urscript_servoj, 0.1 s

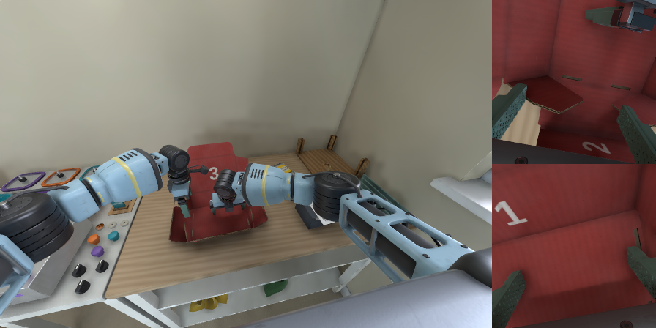R joints 81 10 -94 69 62 -71 64, 542 -28 877, 25 1 -97, 2 -100 0, 110. L joints 88 18 -89 64 83 -85 -42, 548 123 945, -4 0 -100, -100 -2 4, 99. Torso joints 512. Base. Camera 101 -17 1451, 78 -15 -61, -19 -98 0
servoj([1.4143, 0.1688, -1.6387, 1.2087, 1.0892, -1.2365, 1.1212]) # right
rq_move(0) # right
servoj([1.5286, 0.3111, -1.5454, 1.1214, 1.4468, -1.4868, -0.7396]) # left
rq_move(26) # left
set_torso([0.512])
set_base([0.000, 0.000, 0.0000])

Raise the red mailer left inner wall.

servoj([1.3986, 0.1599, -1.6475, 1.1806, 1.0813, -1.2158, 1.1193]) # right
servoj([1.5314, 0.2910, -1.5265, 1.0691, 1.5197, -1.5738, -0.7767]) # left
rq_move(15) # left
set_torso([0.510])
set_base([0.000, 0.000, 0.0004])
